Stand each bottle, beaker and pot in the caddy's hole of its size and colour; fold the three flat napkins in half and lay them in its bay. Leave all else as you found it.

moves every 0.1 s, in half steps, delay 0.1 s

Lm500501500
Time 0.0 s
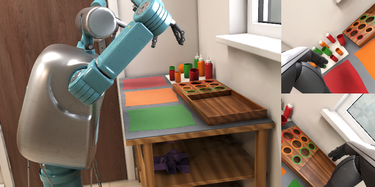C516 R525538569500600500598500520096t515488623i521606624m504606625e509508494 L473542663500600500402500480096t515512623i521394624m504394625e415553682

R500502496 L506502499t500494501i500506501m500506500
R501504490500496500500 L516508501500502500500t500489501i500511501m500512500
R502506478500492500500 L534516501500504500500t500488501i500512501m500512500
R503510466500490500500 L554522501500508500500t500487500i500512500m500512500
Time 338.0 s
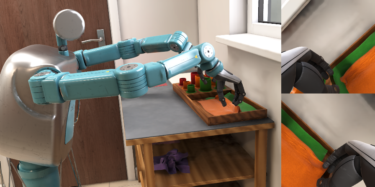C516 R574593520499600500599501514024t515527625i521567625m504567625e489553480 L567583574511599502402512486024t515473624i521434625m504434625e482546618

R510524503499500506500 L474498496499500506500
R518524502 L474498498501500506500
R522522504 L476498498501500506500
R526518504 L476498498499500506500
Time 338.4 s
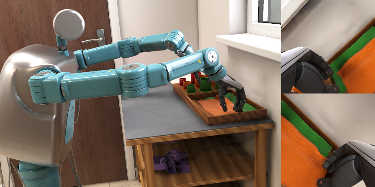C516 R577598520495600499599505514024t515527625i521567625m504567625e490554486 L561582573507600501401508486024t515473624i521434625m504434625e482545621

R529514505 L476498498
R529510505 L478500498498500504500
R522508504 L484500497500500504500
R510506501e495492581 L490500499500500504500
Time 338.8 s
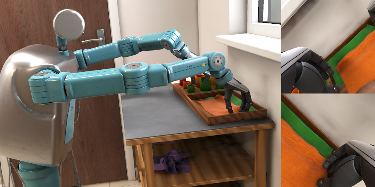C516 R583601521495600500599505514024t515527625i521567625m504567625e491554503 L556582573504600501401504486024t515473624i521434625m504434625e482545624

Re494496545
hold
L500498500
hold
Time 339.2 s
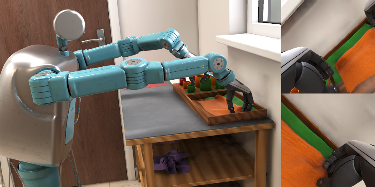C516 R583601521495600499599505514024t515527625i521567625m504567625e490554509 L556582572503600500401503486024t515473624i521434625m504434625e482545624

hold
hold
R500490500 L496502500
R498478500 L490502499500500502500
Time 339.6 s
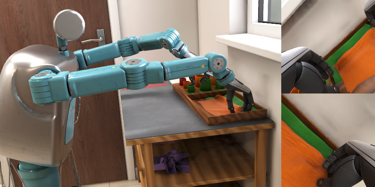C516 R583601521495600499599505514024t515527625i521567625m504567625e490554508 L555582572503600500401503486024t515473624i521434625m504434625e482545624

R498460500e501484464 L482502498500500504500e495492507
R492448501t500498500i500502500m500502500e502482428 L474500496498500504500t500503500i500497500m500497500
R478454498500500498500t500492500i500507500m500507500e501486398 L471500493498500504500t500508500i500491500m500492500
R468466499502500496500t500487500i500512500m500513500 L471502493t500512500i500487500m500488500
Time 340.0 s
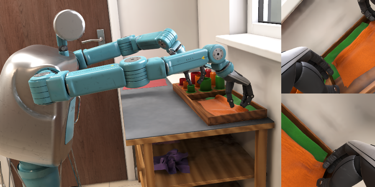C516 R580590521497600499599504514032t515523625i521571625m504571626e491550495 L550582571500600500401500486034t515478624i521428625m504428625e481543627

R462472497502500496500 L473502494t500510500m500490500
R452474498502498496500i500506500m500506500 L469504493
R440476499502498496500 L463504491
R427484494 L461502489
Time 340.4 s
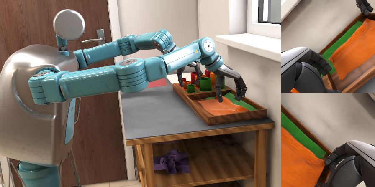C516 R571586520500600500599500514049t515515625i521579625m504579626e487549476 L544583570500600500401500486049t515485624i521421625m504421625e481543629

R423492495e472492428 L463502491
R423498495e472492438 L465504491
R423502495e473496446 L465506493
R423502495e471500448 L465506493
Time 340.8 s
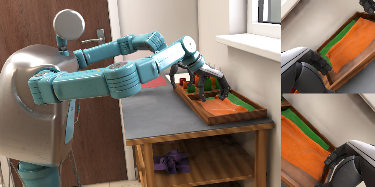C516 R555585519501600500599499514049t515514625i521579625m504579626e481548462 L536584568501600500401500486050t515486624i521421625m504421625e480543632

R423502495e469500451 L465506493
R425502495e472500458 L467504491
R427502494e473498462 L467504493
R441500495 L473504494
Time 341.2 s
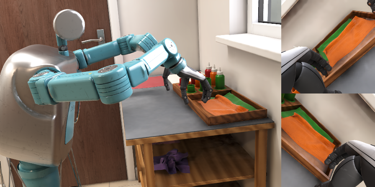C516 R537585517501600500599499514049t515514625i521579625m504579626e475548452 L528585566500600500401500486050t515486624i521421625m504421625e480543633

R462500497 L484504495
R482500500 L492502497
L496500498
R500500502500500500500
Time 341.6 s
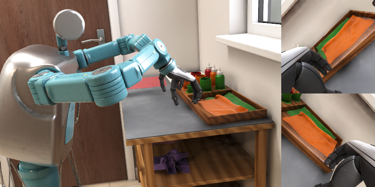C516 R534585517500600500599500514049t515514625i521579625m504579626e473548450 L526585566500600500401500486050t515486624i521421625m504421625e480543633

hold
hold
B500500501
B499500509
B498501521
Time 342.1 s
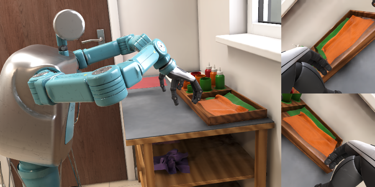C516 R534585519500600500599500515049t515514625i521579625m504579626e474548451 L526585567500600500401500485050t515486624i521421625m504421625e479543634

L500500502 B497501534
B496501546
B495501556
R498500500 B495502564
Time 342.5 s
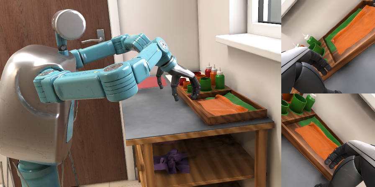C516 R536585537500600500596500526049t515514625i521579625m504579626e486548466 L522585585500600500403500474050t515486624i521421625m504421625e466543648

B494502569
R500500500 B494502572
B493502573
B494501572
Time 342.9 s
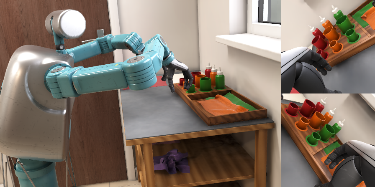C516 R533585574500600500589500546049t515514625i521579625m504579626e500548494 L510585617500600500411500454050t515486624i521421625m504421625e440543667

B494501567
B495502560
B496502552
B496501542
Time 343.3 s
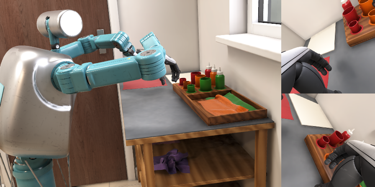C516 R523585606500600500577500563049t515514625i521579625m504579626e507548520 L492585644500600500422500437050t515486624i521421625m504421625e415543679

B497500530
B499500517
hold
hold
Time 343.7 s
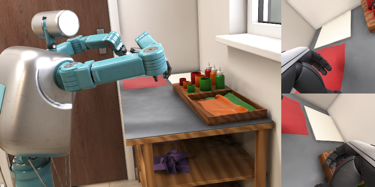C516 R518585618500600500572500569049t515514625i521579625m504579626e508548528 L483585653500600500428500431050t515486624i521421625m504421625e407543681

hold
hold
hold
R497502508500504500500 L503502510500504500500
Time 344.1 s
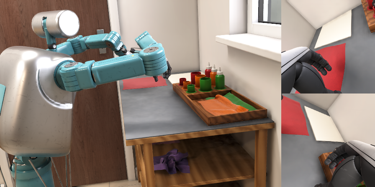C516 R518585618500600500572500569049t515514625i521579625m504579626e508548528 L484585653500600500428500431050t515486624i521421625m504421625e407543681

R491504517500508500500 L504504524500508500500
R485506533500514500500 L506506546500514500500
R480508548500520500500 L511508561500520500500
R475510556500524500500 L513510573500524500500
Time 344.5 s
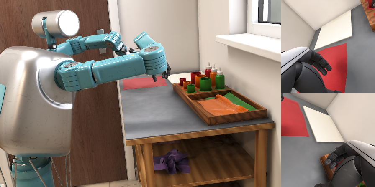C516 R515586624500600500579500562049t515514625i521579625m504579626e508547537 L485586662500600500421500438050t515486624i521421625m504421625e403545685

R475512560500526500500 L513512577500526500500
R475512560500526500500 L513512577500526500500
R473510559500524500500e481492578 L515512577500524500500
R473510559500524500500e475490579 L515512575500524500500
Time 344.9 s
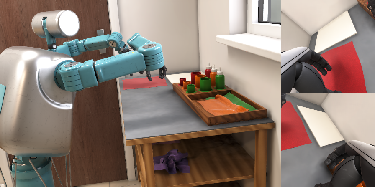C516 R510589635499600500588501548049t515514625i521579625m504579626e505546554 L488589676499600500412499452050t515486624i521421625m504421625e397550690

R475510558500526500500 L513510577500526500500
R475512558500526500500 L513510577500526500500
R475512558500526500500 L515512577500526500500
R473512559500524500500 L515510575500526498500
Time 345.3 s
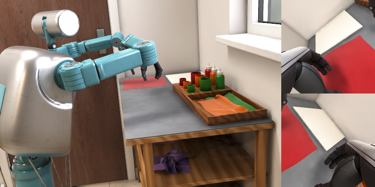C516 R505591648499600500595501530049t515514625i521579625m504579626e498546571 L491591692499600499405499469050t515486624i521421625m504421625e397553691

R473512559500524500500 L513512575500524500500
R475516556500524500500 L514516571502524500500
R478522550500522500500 L514522563502522500500
R485536535502514498500 L508536545502516500500
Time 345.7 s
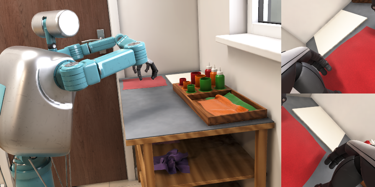C516 R499594660498600499599502513049t515514625i521579625m504579626e487549586 L494594707499600499401499487050t515486624i521421625m504421625e403556686

R492546521502508498500 L504546528502510500500
R497542508e493516511 L501544514
R498528504500502500500 L501528506
R500512500 L500514502
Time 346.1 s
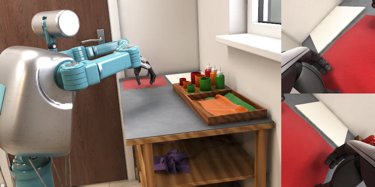C516 R498602664499600500600501507049t515514625i521579625m504579626e484553589 L494602713499600500400499493050t515486624i521421625m504421625e406559684

hold
hold
hold
hold
R500504500 L500504500
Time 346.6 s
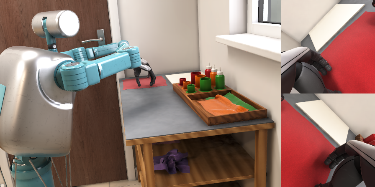C516 R498603664499600500600501507049t515514625i521579625m504579626e484553589 L495603713499600500400499493050t515486624i521421625m504421625e407560683

R500506500 L500506500
R500506500 L500508500
R500506500 L500506500
R500506500 L500506500
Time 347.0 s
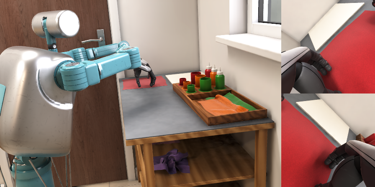C516 R498605664499600500600501507049t515514625i521579625m504579625e484554589 L495605713499600500400499493050t515486624i521421625m504421625e406560684

R500508500 L498508500
L498508500
R498508500
Ri500501500 L500510500i500500501m500500501
hold
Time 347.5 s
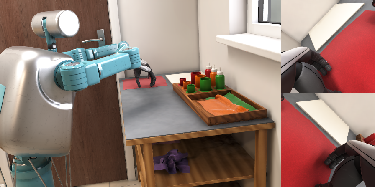C516 R498605664500600500600500507049t515515625i521579625m504579625e484554589 L495605713500600500400500493050t515486624i521421626m504421625e406561684

R500508500
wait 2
R498508500 L496510500
R496508500 L494510501i500499500
R492508501 L492512501
R490508501 L490510501m501500500
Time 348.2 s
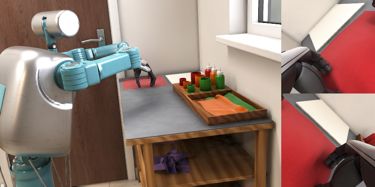C516 R498605664500600500600500506050t515515625i521580625m504580625e484554590 L494605713500600500400500493051t515486624i521420626m504420625e405561685

R490508499t500499499 L490510501
R490508499 L490510499i500502499
R490508499m499496500 L488512499m500504500
R488508501t500499500m499494500 L488512499
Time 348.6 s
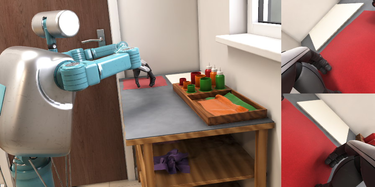C516 R496605664500600500600500507052t515514624i521580625m504584626e484554590 L493605713500600501400500493052t515486624i521421625m504416626e402562687

R488508501t500500501 L488510501m500507500
R488508499m500492500 L488512501m500509499
R488508499m500491499 L488512501m500510499
R488508499t500504500i500497500m500497500 L488510501
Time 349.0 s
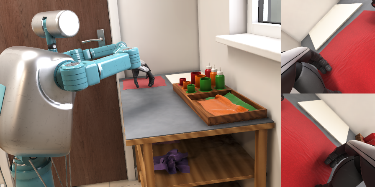C516 R495605663500600500600500507051t515515625i521580625m504582626e483554590 L491605712500600501400501494051t515486624i521421625m504417625e400562688

R488508501t501509499i500493499m500497499 L488510501t500499500m500504500
R488508501t501509498i500492499m501498499 L488510501t500495500i500503500m500501500
R490508501t501506499i500495499 L490510501t501491499i500506500m500501500
Rt500502500i500499500m500496500 Lt500493500i500505500
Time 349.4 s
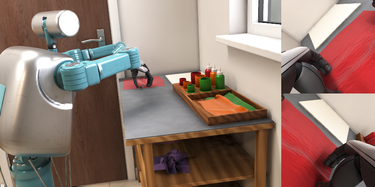C516 R493605663500600500600500507039t515523623i521573625m504582625e483554590 L490605712500600501400500493048t515483624i521423625m504417625e399562689

Rt500499501 L494510503t500497500
Rt500498501 Lm500505500
Lt500501500
Rt500497500 Lt500502500i500499500
R494508501 L492512503
R490508501 L490512503t500502500
